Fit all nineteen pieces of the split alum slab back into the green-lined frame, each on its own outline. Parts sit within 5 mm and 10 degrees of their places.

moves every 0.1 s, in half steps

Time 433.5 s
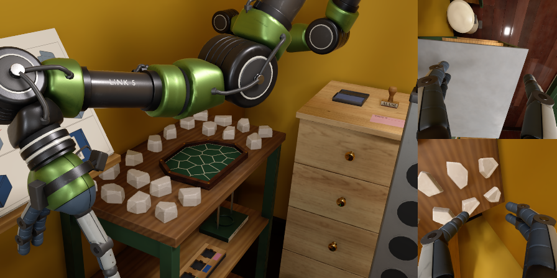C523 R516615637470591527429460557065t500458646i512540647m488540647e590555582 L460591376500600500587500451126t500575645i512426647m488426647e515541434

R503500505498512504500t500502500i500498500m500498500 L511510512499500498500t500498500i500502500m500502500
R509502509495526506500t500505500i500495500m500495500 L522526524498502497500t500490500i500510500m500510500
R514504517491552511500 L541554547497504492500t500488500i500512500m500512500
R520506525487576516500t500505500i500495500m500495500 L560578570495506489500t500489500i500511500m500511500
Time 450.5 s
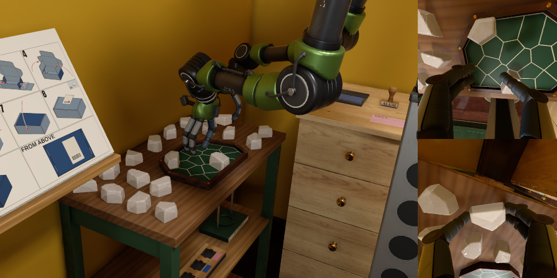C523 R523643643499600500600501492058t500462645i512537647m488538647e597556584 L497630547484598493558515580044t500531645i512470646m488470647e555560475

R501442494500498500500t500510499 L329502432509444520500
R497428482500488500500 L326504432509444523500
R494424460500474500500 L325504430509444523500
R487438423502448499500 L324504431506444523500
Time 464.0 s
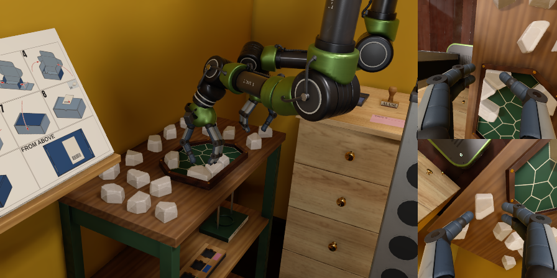C523 R546634595486599494409485461049t500467645i512533646m488532647e618561562 L502630526509596472412520543042t500530646i512471647m488471647e562561468

Rm500501500 L438496350558470520500
L450498378547474518500
L465498412533480516500
L480498451518488512500
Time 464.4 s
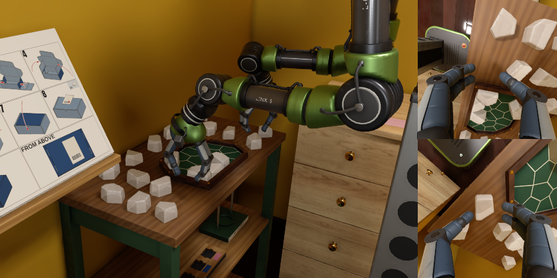C523 R546634595486599494409485461049t500467645i512533646m488533647e618561562 L494629507502600498406503533042t500530646i512471647m488471647e579559455

L491500477
hold
hold
hold
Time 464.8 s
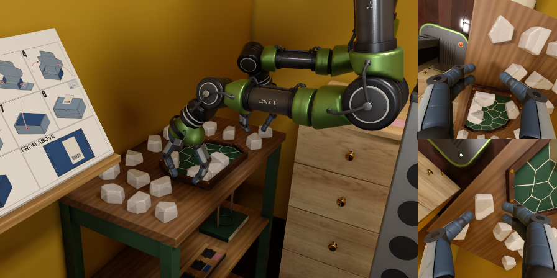C523 R546634595486599494409485461049t500467645i512533646m488533647e618561562 L493629506500600500405500532042t500530646i512471647m488471647e582558455

hold
hold
hold
L503500500
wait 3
R504504499
R504512499
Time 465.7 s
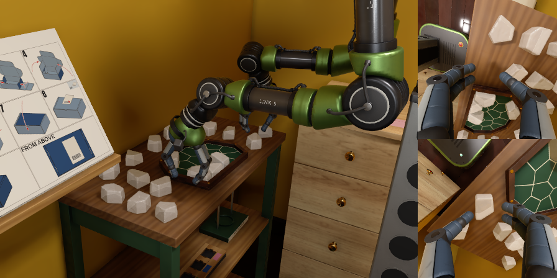C523 R546634595486599494409485461049t500467645i512533646m488533647e618561562 L493630506500600500405500532042t500530646i512471647m488471647e582558454

R504524499
R503536500
R503542500
R502544499
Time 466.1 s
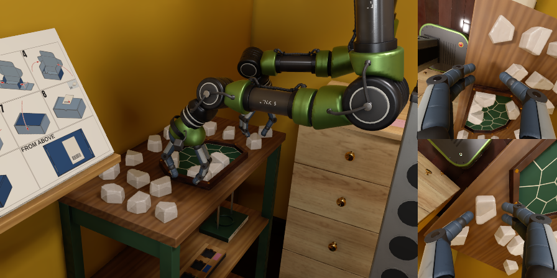C523 R546639595486599494409485461049t500467645i512533646m488533647e617561563 L494630506500600500405500532042t500530646i512471647m488471647e582558454

R503536498
R502526499500500503500
R502514499
hold
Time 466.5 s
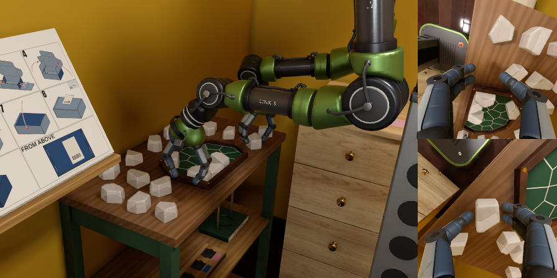C523 R546644595485599494409484461049t500467645i512533646m488533647e616561563 L493630506500600500405500532042t500530646i512471647m488471647e582558454

R502502499500500500500
hold
hold
R503498500
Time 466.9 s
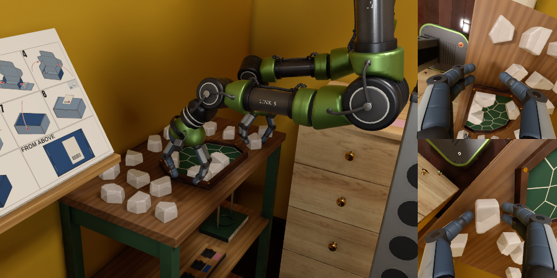C523 R546644595485599494409484461049t500467645i512533646m488533647e616561563 L493630506500600500405500532042t500530646i512471647m488471647e582558454

Rt500504500i500495500m500495500
hold
Rm500495500
Rt500504500i500495500m500495500
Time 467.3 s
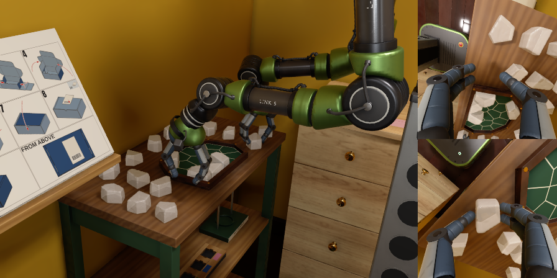C523 R547644595485599494409484461041t500470645i512529646m488528647e616561563 L493630506500600500405500532042t500530646i512471647m488471647e582558454

Rt500504500i500495500m500495500
R502500499t500499500m500499500
Rt500502500i500499500m500498500
Rt500506499i500497499m500496499
R502498499t500511497i500495498m500493498
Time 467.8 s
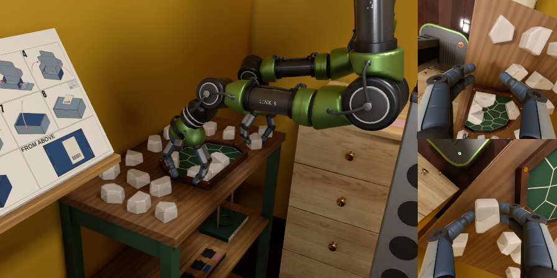C523 R547644595485599494409484461039t500471645i512527647m488527647e616561563 L493630506500600500405500532042t500530646i512471647m488471647e582558454

R502494499i500494498
R502482499t500510498i500492499m500492498
R502464499m500491498
R499446496i500492498
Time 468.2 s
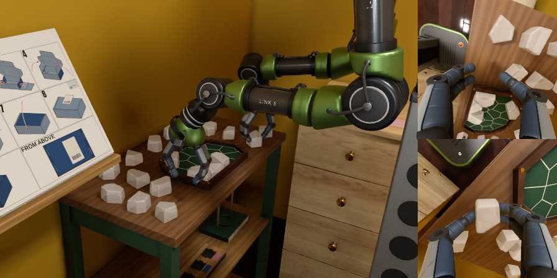C523 R546641595485599494409484461038t500472645i512526647m488527647e617561563 L493630506500600500405500532042t500530646i512471647m488471647e582558454

R494430492500500503500
R478426476500500507500
R458430454499502513500
R430446429498504518500
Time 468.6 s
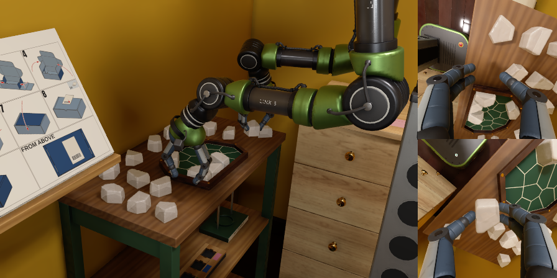C523 R542630591481598494410480462037t500472645i512526646m488526647e619561562 L494630506500600500405500532042t500530646i512471647m488471647e582558454

R406466405498504518500
R387482389497504520500
R378490380496504515500
R374494378494504512500
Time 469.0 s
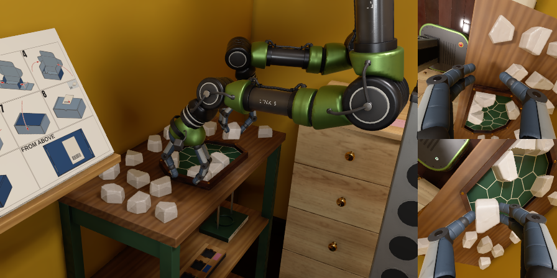C523 R524627574472596494411471464037t500472645i512526646m488526647e612560563 L493630506500600500405500532042t500530646i512471647m488471647e582558454

R375496376
R380500377496502498500
R389506382500502486500
R409514400503502476500
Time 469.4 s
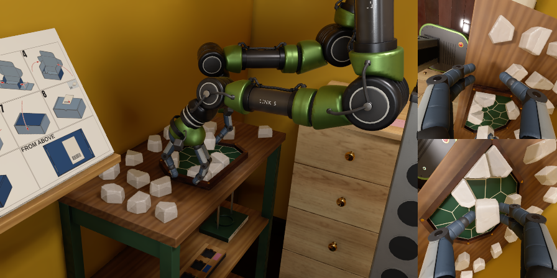C523 R505628555474596493410473466037t500472645i512526646m488526647e592557561 L493630506500600500405500532042t500530646i512471647m488471647e582558454

R436522423503502473500
R465526451502502479500
R487524475501500487500
R500518490
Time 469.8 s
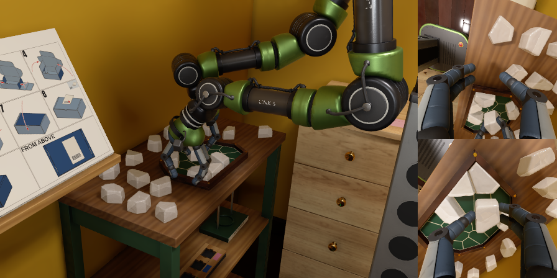C523 R499632547485599495407484466037t500472645i512526646m488526647e574550556 L493630506500600500405500532042t500530646i512471647m488471647e582558454

hold
hold
hold
hold
hold
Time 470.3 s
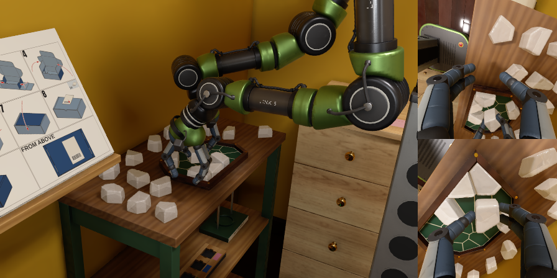C523 R499633547486599495407485466037t500472645i512526646m488526647e573549556 L493630506500600500405500532042t500530646i512471647m488471647e582558454

hold
R504498502
hold
hold
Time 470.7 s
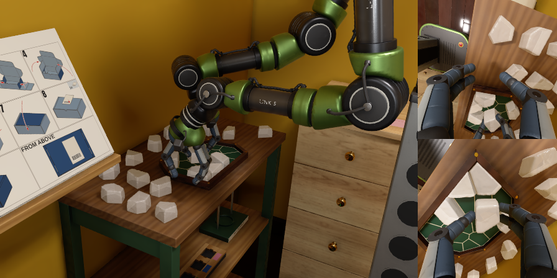C523 R499633547486599494407485466037t500472645i512526646m488526647e573549556 L493630506500600500405500532042t500530646i512471647m488471647e582558454

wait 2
R501502502
R501506502502502499500
R501516502
R502526499
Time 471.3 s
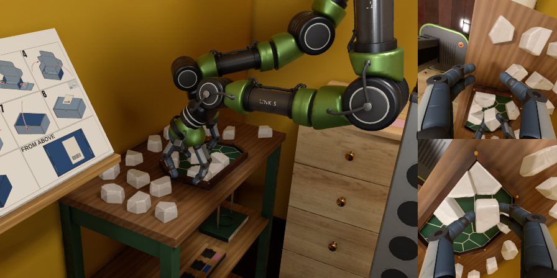C523 R499634547486599495407485466037t500472645i512526646m488526647e572549556 L493630506500600500405500532042t500530646i512471647m488471647e582558454

R502534499500502500500
R503534498
R503530498
R504524499
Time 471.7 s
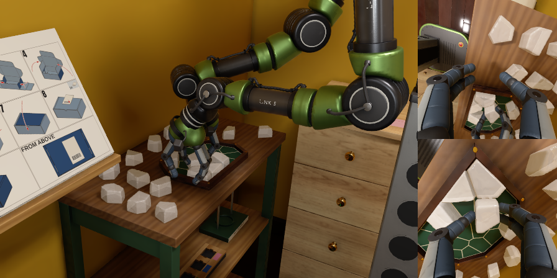C523 R499640547486599495407485467037t500472645i512526646m488526647e569547555 L493630506500600500405500532042t500530646i512471647m488471647e582558454

R504516499
hold
R503504500
Rt500510497i500494499m500492498
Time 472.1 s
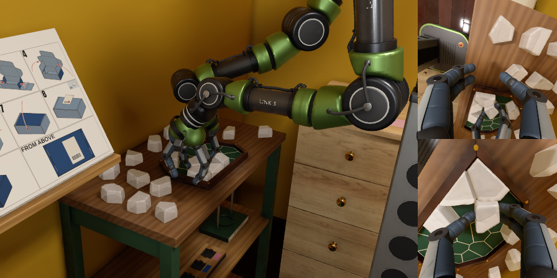C523 R499642547486599495407485467037t500472645i512526646m488526647e568546555 L493630506500600500405500532042t500530646i512471647m488471647e582558454

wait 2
R503498500t500507498i500495499m500494499 Lt500504500i500496500m500496500
R502496499t500502500i500498500m500498500 L500500500
R503484500t500499500i500501500m500501500 L486500498494500502500
R503470500t500498500i500502500m500502500 L465502493486502505500
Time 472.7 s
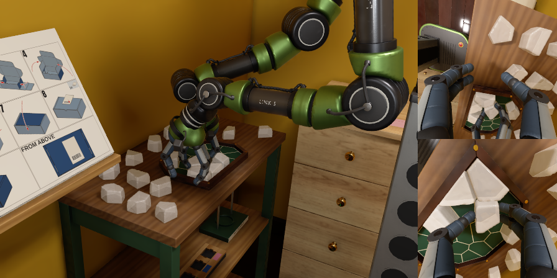C523 R499642547486599495407485467039t500471645i512527647m488527647e568546555 L493630506500600500405500532049t500534646i512468647m488468647e582558455

R505450511500500503500t500497500i500504500m500503500 L427504488468502510500
R509438526499500506500t500496500i500505500m500505500 L396508481454502515500
R516438560499500513500i500505500m500505500 L377512479447500518500
R522446597498500518500 L380514480450500519500
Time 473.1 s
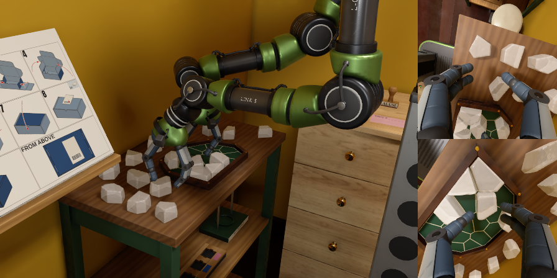C523 R500633550483598495407483467047t500467645i512531647m488531647e575550557 L479631502494598480405501533050t500534646i512467647m488467647e570560462

R533464636498500518500 L408514484462500515500
R543478664501500512500t500499500 L441512490475500510500
R549490679504500499500 L473506492486500505500
R552496684506500488500 L490502497
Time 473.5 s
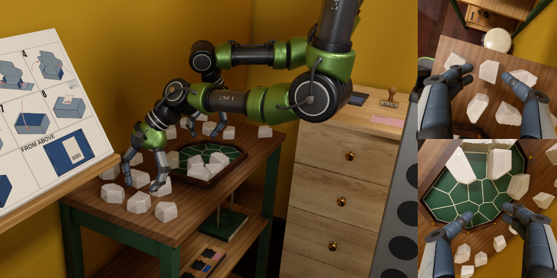C523 R505629573476597494409476467049t500466645i512533647m488533647e587556565 L466634500488592463405500532050t500534646i512467647m488467647e560561469

R555500684509500481500
R556502686508502477500
R558502685507502478500
R558500685505500479500
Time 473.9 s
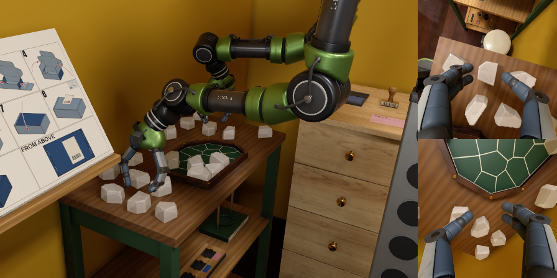C523 R514629603487599497407487467050t500466645i512533647m488533647e586555573 L466634500488592462405501532050t500534646i512467647m488467647e559561469

R555500674504500482500
R550500661504500482500
R539500627506500484500
R528500591504500485500
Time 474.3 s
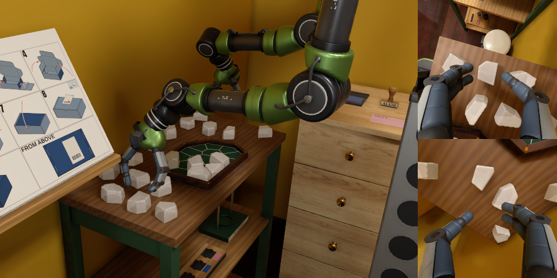C523 R522629629496600499406496467050t500466645i512533647m488533647e581551583 L466634500487592462405501532050t500534646i512467647m488467647e559561469

R516498550
R509498523
hold
hold
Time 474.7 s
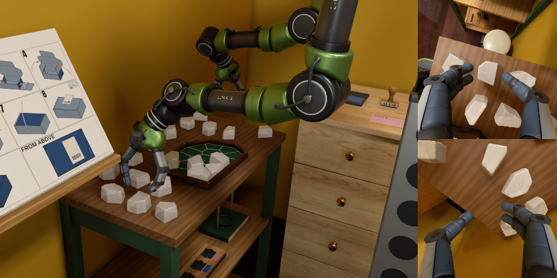C523 R524629635500600500406500467050t500466645i512533647m488533647e578549587 L466634500488592462405501532050t500534646i512467647m488467647e559561469

hold
hold
hold
R499498498
hold
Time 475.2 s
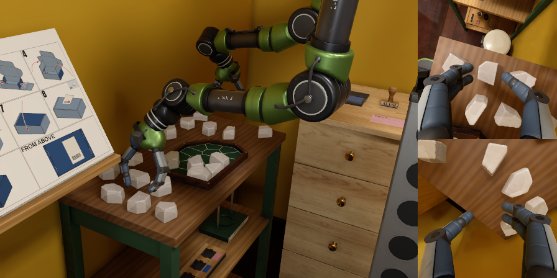C523 R524629636500600500406500467050t500466645i512533647m488533647e578549587 L466634500488592462405501532050t500534646i512467647m488467647e559561469

hold
hold
L500504497
L500512497500502503500
L499524496
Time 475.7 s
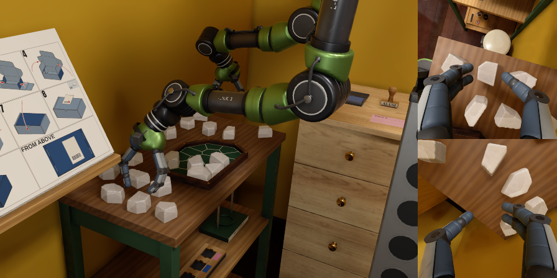C523 R524629635500600500406500467050t500466645i512533647m488533647e578548587 L466635500487591462406500533050t500534646i512467647m488467647e559561469

L499536496
L502542496
L500542497
L502534499
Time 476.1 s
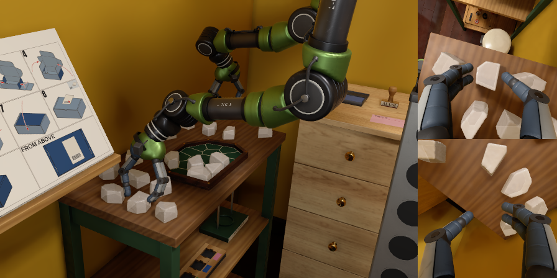C523 R523629635500600500406500467050t500466645i512533647m488533647e578548587 L466641499486591462406500533050t500534646i512467647m488467647e558560470

L502524499
L502514499
hold
hold
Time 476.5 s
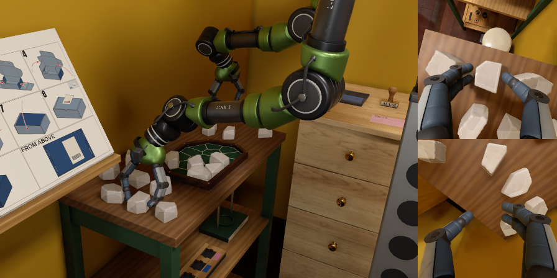C523 R524629635500600500406500467050t500466645i512533647m488533647e578548587 L466644499486591462406500533050t500534646i512467647m488467647e557560470

hold
Lt500495500i500504500m500504500
L503498500i500505500m500505500
Lt500494500i500505500m500505500
Lt500494500i500505500m500505500
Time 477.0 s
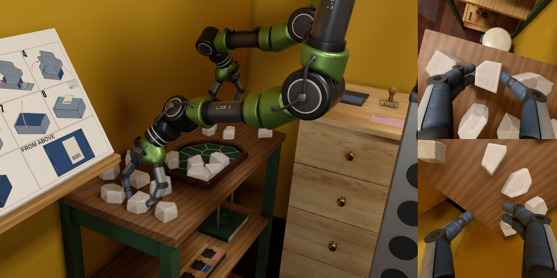C523 R524629635500600500406500467050t500466645i512533647m488533647e578548587 L466644499486591462406500533041t500530646i512472647m488471647e557560470

Lt500499500i500505500m500501500
L502498499t500499500i500501500
Lt500495498i500503499m500504499
L500496500t500490497i500505498m500507498
L500492500t500488497i500507498m500509498
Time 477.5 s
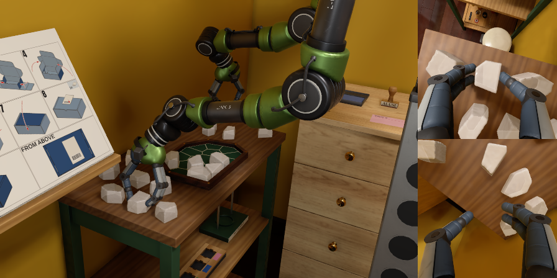C523 R524629635500600500406500467050t500466645i512533647m488533647e578548587 L466644499486591462406500533039t500528645i512473646m488472647e557560470

L500482500i500508498
L502466499
L503448500
L507432510
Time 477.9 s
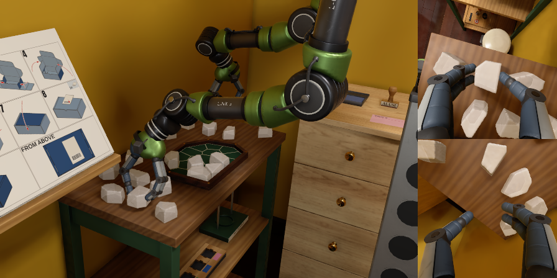C523 R523629635500600500406500467050t500466645i512533647m488533647e578548587 L466638500486591462406500533038t500527645i512473646m488472647e558560470

L511424526
L522434558
R502500499 L532450590499502498500
L544470624
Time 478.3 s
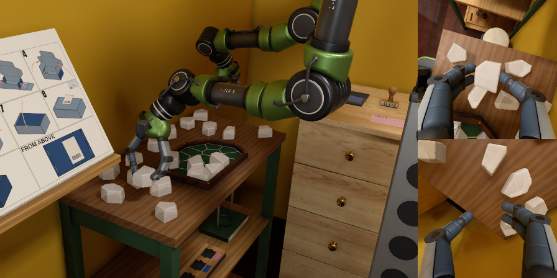C523 R524629635500600500406501467050t500466645i512533647m488533647e578548587 L469629509486591462406500534038t500527645i512473646m488472647e559561470

L551484648
L558492660500502500500
R502498499 L559494666
L561496665502504499500
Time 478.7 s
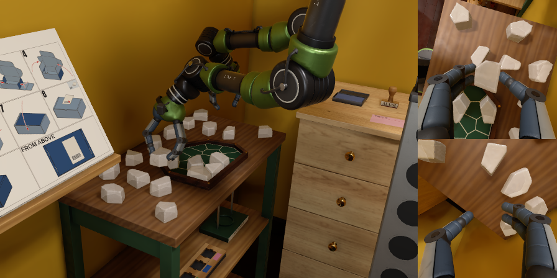C523 R523629635500600500406501467050t500466645i512533647m488533647e578548587 L477627534485591461406500535038t500527645i512473646m488472647e553559479

L560496664
L558500658502504499500
L553504647
L543512616
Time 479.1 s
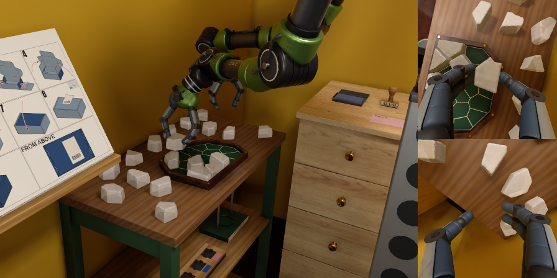C523 R523629635500600500406500467050t500466645i512533647m488533647e578548586 L486628559485591462407500536038t500527645i512473646m488472647e548554497

L531520586
L519522548
L509520523
L503512505
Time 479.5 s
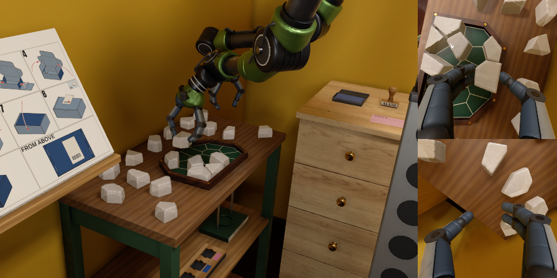C523 R524629636500600500406500467050t500466645i512533647m488533647e578549586 L489632568485591462407500536038t500527645i512473646m488472647e545549508

L502506499
hold
hold
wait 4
L499496496
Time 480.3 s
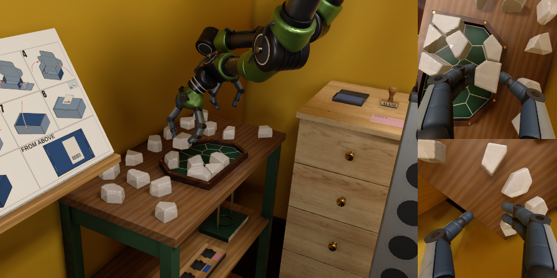C523 R524629636500600500406500467050t500466645i512533647m488533647e578548586 L489632568485591462407500537038t500527645i512473646m488472647e545549509

hold
hold
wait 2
L500502497500502500500
L499508498502504499500
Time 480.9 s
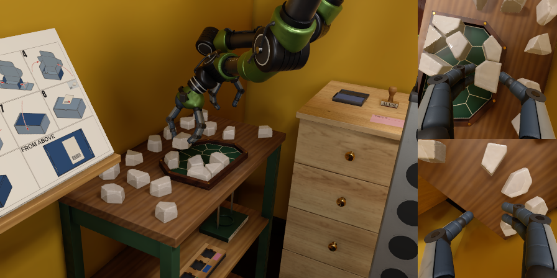C523 R524629636500600500406500467050t500466645i512533647m488533647e578548586 L489632568485591462407500537038t500527645i512473646m488472647e545549508

L499518498
L499526498503504500500
L500534500
L500536497
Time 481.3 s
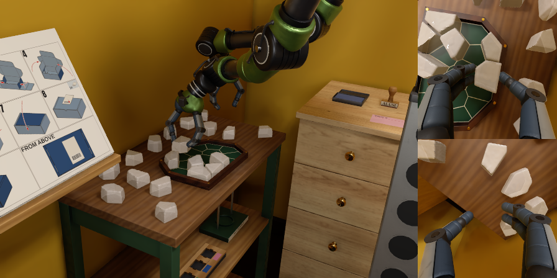C523 R524629635500600500406500467050t500466645i512533647m488533647e578548586 L489636568485592463408500539038t500527645i512473646m488472647e545548509

L500532497
L498524497
L498516497
hold
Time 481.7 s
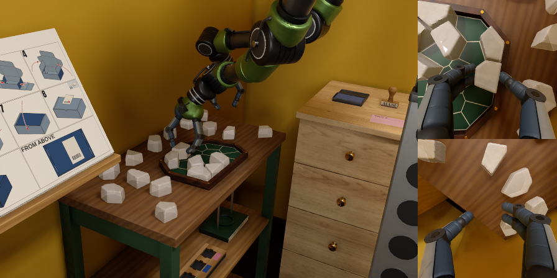C523 R524629636500600500406500467050t500466645i512533647m488533647e578548586 L488641568484592463408500539038t500527645i512473646m488472647e543546513

L500502497
L500500497
hold
hold
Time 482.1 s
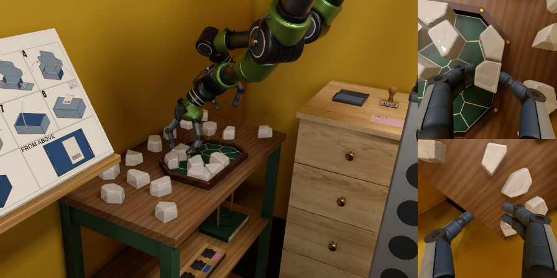C523 R524629635500600500406500467050t500466645i512533647m488533647e578549586 L488642568484592463408500539038t500527645i512473646m488472647e543546513

hold
R499498488500510503500t500503501i500497500m500497500 Lt500493498i500506498m500507498
R497500478499524508500t500503500i500498500 L500496497t500498500i500502500m500502500
R491502460497546517500i500497500m500497500 L500488497t500501500i500499500m500499500
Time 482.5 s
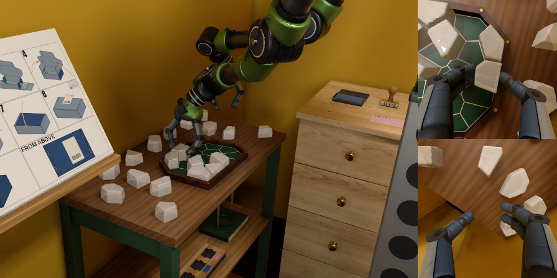C523 R523630634498600500404498473046t500468645i512531647m488531647e578549586 L488642568484592463408500539039t500528646i512472646m488471647e543546513

R488504445497566524500t500503499i500497499m500497499 L500478497t500502500i500498500m500498500
R487508430499578526500t500506499i500494499m500494499 L500462497502498499500t500503500i500497500m500497500
R491510425501582522500t500500501i500499500m500499500 L498448497502494499500t500504500i500496500m500496500
R499512430500568514500t500499501 L487444492507480495500t500504500m500497500
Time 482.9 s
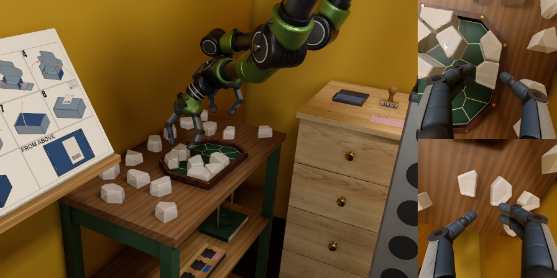C523 R521631624485599503402485514039t500471645i512528646m488527646e583552583 L488636568485592464407500537046t500531646i512469647m488468647e544548510

R509514440499550506500 L469448488511462492500
R513514456498530501500 L447464481522438489500
R514510471m500501500 L431480478530418486500
R511506485 L422494477536408489500
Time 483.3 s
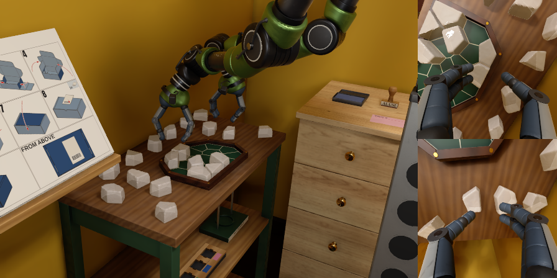C523 R522633617485599505406484531042t500470646i512529646m488529647e588554579 L480631566502596473400503505049t500533645i512468647m488467647e539547509

L425500477536408492500
L439502480529424496500
L457500484520446501500
L476498490511468502500
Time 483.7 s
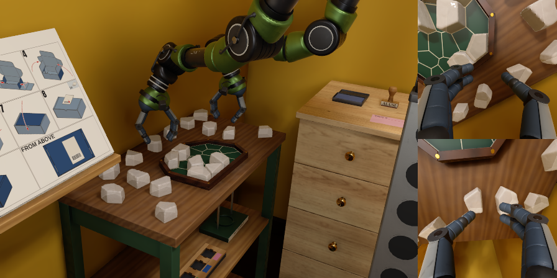C523 R523634617485599505406484531042t500470646i512529646m488529647e589555578 L470631564511599492406508466049t500533645i512468647m488467647e530544510

hold
hold
hold
hold
R505500494
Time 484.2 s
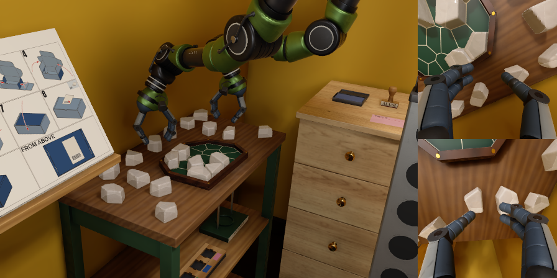C523 R523634617485599505406484531042t500470646i512529646m488529647e588555578 L470631563511599493408508462049t500533645i512468647m488467647e529543510

R509502489
R518508480
R523514477
R523524477
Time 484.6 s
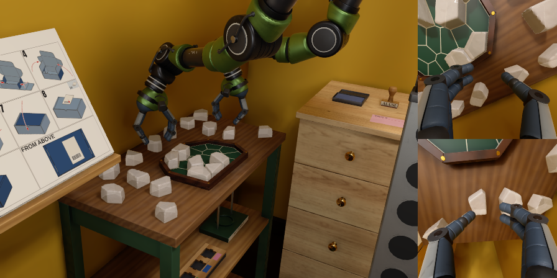C523 R525635615485599505406484531042t500470646i512529646m488529647e591556577 L470631563511599493408508462049t500533645i512468647m488467647e529543510

R518534480
R512542486
R505544494
R502536499
